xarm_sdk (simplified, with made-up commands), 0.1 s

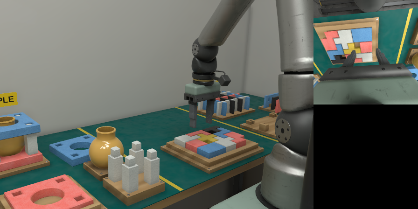R 401 -82 123, 0 0 -100, -1 100 0, 61. Base. Camera -258 638 440, 75 -61 -27, -63 -78 2
arm.set_servo_cartesian([401.3, -82.0, 122.5, -179.8, 0.0, -179.7])
arm.set_gripper_position(470)
base.move(0.0, 0.0, 0.0)

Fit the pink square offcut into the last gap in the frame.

arm.set_servo_cartesian([400.5, -81.7, 180.5, -179.9, -0.5, -179.7])
arm.set_gripper_position(779)
base.move(0.0, -0.2, 0.0)
